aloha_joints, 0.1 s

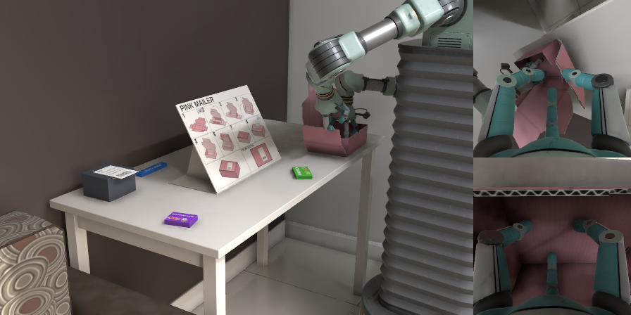R joints 29 10 -44 80 66 -117 12, 463 -86 777, 1 1 -100, 38 93 1, 73, tips 0 -45 147, 39 22 146, -38 22 147. L joints 53 57 -86 115 91 -45 -21, 389 140 908, 9 -62 -78, -10 77 -63, 34, tips 0 27 145, 21 -12 144, -20 -12 145. Torso joints 493. Base. Camera -510 1855 1373, 59 -75 -30, -79 -62 0
[0.916, 0.990, -1.501, 2.009, 1.585, -0.791, -0.359, 0.24, 0.000, 0.027, 0.145, 0.021, -0.012, 0.144, -0.020, -0.012, 0.145, 0.514, 0.171, -0.761, 1.399, 1.154, -2.046, 0.205, 0.51, 0.000, -0.045, 0.147, 0.039, 0.022, 0.146, -0.038, 0.022, 0.147, 0.493, 0.000, 0.000, 0.000]

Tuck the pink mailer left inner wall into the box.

[0.642, 1.104, -1.301, 1.897, 1.959, -0.660, -1.016, 0.33, 0.000, 0.032, 0.147, 0.028, -0.016, 0.147, -0.027, -0.016, 0.147, 0.499, 0.175, -0.774, 1.369, 1.117, -1.991, 0.164, 0.40, 0.000, -0.039, 0.147, 0.045, 0.014, 0.147, -0.034, 0.019, 0.147, 0.493, 0.000, 0.000, 0.000]
